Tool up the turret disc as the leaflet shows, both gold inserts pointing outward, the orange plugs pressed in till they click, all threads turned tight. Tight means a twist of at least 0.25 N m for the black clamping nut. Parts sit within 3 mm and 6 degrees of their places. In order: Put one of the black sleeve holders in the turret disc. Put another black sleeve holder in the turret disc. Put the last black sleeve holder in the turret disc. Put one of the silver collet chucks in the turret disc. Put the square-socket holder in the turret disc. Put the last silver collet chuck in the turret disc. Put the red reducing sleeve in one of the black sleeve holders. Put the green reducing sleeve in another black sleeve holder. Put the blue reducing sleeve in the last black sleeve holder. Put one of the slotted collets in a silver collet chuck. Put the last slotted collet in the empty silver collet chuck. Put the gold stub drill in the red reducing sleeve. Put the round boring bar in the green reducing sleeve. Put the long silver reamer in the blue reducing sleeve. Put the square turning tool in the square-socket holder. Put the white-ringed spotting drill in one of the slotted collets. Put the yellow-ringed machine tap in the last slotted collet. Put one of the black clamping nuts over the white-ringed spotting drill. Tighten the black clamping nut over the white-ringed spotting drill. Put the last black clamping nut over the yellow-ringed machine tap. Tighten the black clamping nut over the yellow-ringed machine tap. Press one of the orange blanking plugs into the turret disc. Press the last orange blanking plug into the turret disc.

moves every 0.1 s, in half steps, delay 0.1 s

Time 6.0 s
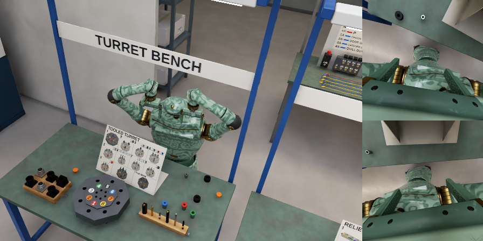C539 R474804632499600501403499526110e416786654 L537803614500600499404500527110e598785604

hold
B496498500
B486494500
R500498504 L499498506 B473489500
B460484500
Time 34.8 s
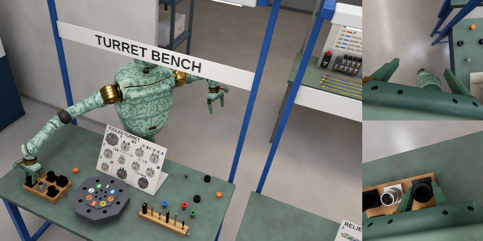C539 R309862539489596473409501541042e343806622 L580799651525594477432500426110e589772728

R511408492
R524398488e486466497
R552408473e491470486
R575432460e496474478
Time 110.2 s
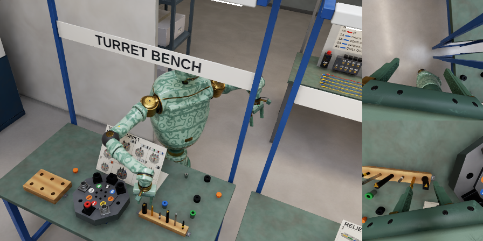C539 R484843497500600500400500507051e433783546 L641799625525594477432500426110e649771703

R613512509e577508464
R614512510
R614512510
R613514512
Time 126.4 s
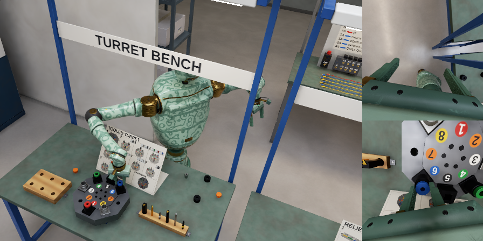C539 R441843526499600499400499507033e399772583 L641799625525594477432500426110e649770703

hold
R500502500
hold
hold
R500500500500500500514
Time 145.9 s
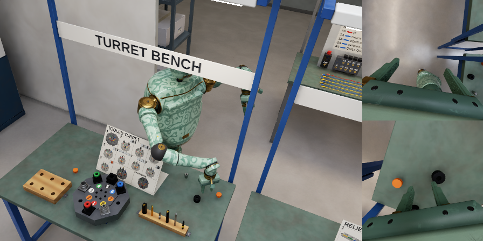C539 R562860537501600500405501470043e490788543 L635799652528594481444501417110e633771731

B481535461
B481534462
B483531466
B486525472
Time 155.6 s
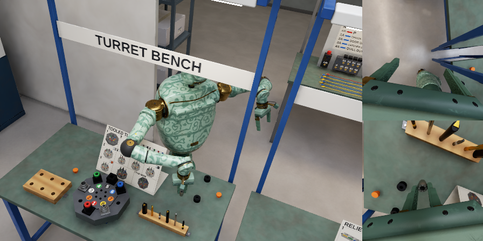C539 R520843519501600499401500484024e449777533 L650799616525594477432500427110e658770693

R389482510
R389482510
R387482509
R387482509
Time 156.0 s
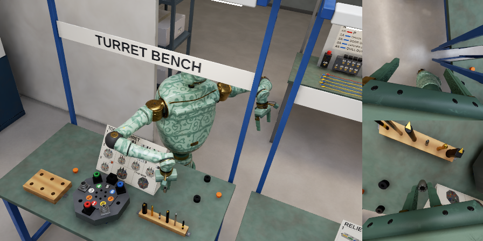C539 R497840521501600500401501484024e429775545 L650799616525594477432500427110e658770693

R387482509
R390484508
R390484508
R389482510
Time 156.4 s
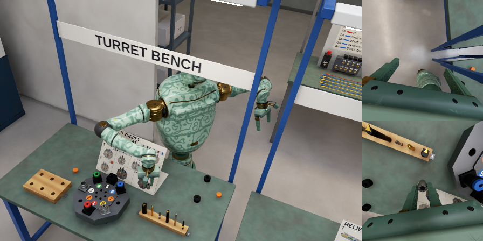C539 R474837523501600500401501484024e414772563 L650799616525594477432500427110e658770693

R389482510501502503500
R389484510e465496581
R390484508e469502581
R388482507e477504576
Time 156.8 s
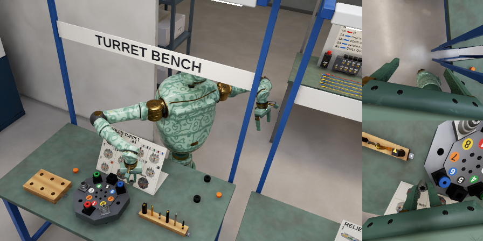C539 R451833524500600500401500485024e406771581 L650799616525594477432500427110e658770693

R389482510e483502568
R389484510e487502563
R390484508e492504550
R392482509502500501500e495506545
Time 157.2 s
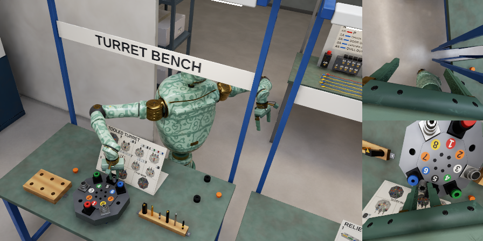C539 R428830526500600500401500485024e403772595 L650799616525594477432500427110e658770693

R392482509e497504532
R392484509e498506526
R390488508e499508520
R392498509e500510513
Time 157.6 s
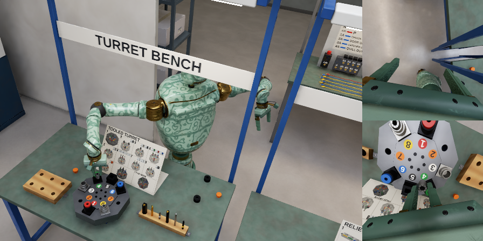C539 R405827528501600500401501485024e402773601 L650799616525594477432500427110e658770693

R406520508e500518500
R427540505e501524498
R456552502
R482548500
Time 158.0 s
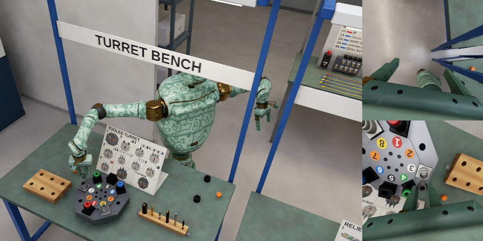C539 R390834529501600500401501485024e403778601 L650799616525594477432500427110e658771693

R496528498
hold
R502500501
hold
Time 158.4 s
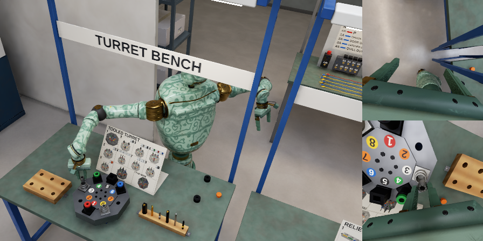C539 R389838529500600500401500485024e403779601 L650799616525594477432500427110e658771693

R501500498
R505500491
R508502484
R506502488
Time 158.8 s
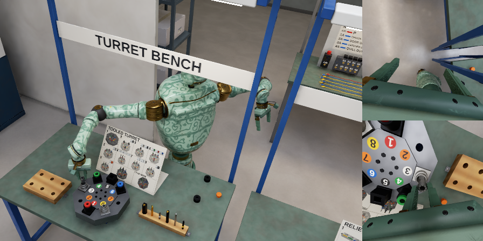C539 R390838527500600500401500485024e403779599 L650799616525594477432500427110e658771693

R503500495498500499500
hold
hold
R500502500501500498500
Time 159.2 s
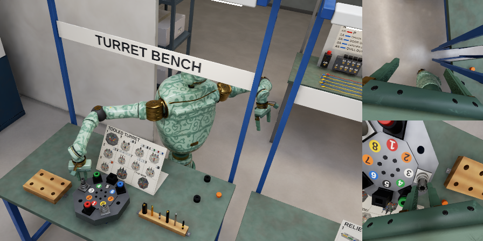C539 R390838527501600499401500485024e403779599 L650799616525594477432500427110e658771693

R500504500
R500508500499500497500
R500512500
R499516502
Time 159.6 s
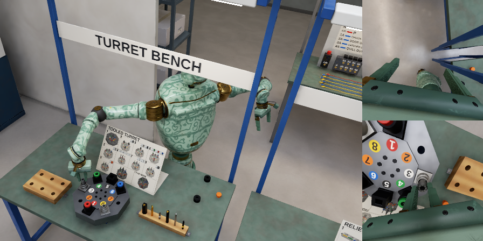C539 R390840527502600499401502485024e403779599 L650799616525594477432500427110e658771693

R500518500
R500520500e502514496
R502518501
R502514501
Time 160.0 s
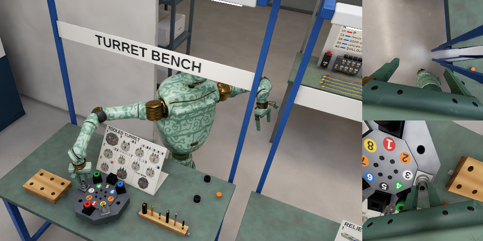C539 R391844527502600499401502485024e403781598 L650799616525594477432500427110e658771693

R500508500
R500502500
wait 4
R503498499
hold
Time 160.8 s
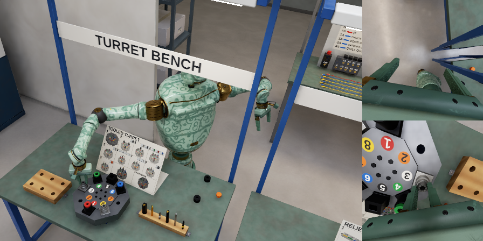C539 R391846527502600499401502485024e403782598 L650799616525594477432500427110e658771693

hold
R501500498500500500515
hold
hold
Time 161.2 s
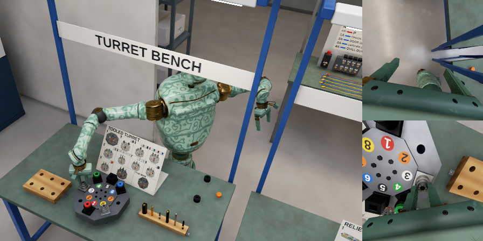C539 R391846526502600499401502485039e403782598 L650799616525594477432500427110e658771693

hold
hold
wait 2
R507474499500502500500
R518450496500504500500
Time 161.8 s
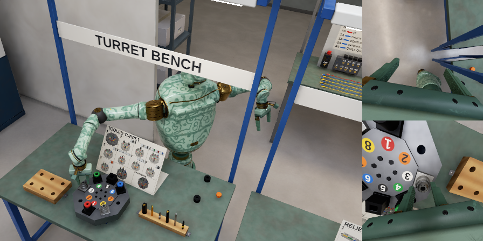C539 R391844526502600499401502486039e403781598 L650799616525594477432500427110e658771693

R548452486500506500500
R578468475500508500500e500484482
R597484469502510501500e502490474
R601494467500510500500
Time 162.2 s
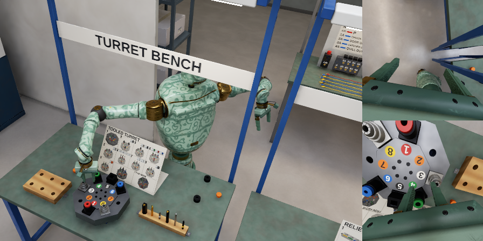C539 R405836522501600499400501491039e403777595 L650799616525594477432500427110e658770693

R602500468500510500500
R603502470500510500500
R604502468501512498500
R602502468501512498500e515498440
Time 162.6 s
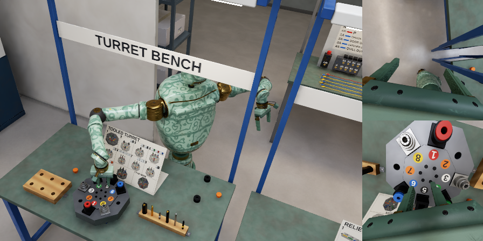C539 R427837516501600500400501499039e405774585 L650799616525594477432500427110e658770693

R602502468500510500500
R602502469498510499500
R603502470498510499500
R603502470500510500500
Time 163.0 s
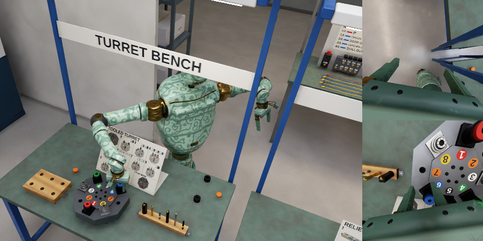C539 R448837509500600499400500507039e410773571 L650799616525594477432500427110e658771693

R604502468500510500500
R602502468499510497500
R602504469499510497500
R601506471500510500500
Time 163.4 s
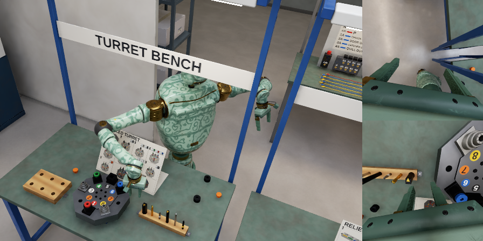C539 R469838503501600500401501514039e419773555 L650799616525594477432500427110e658771693

R595512473500510500500e562496433
R583520475500508500500
R554528483498506499500
R526534493498504499500
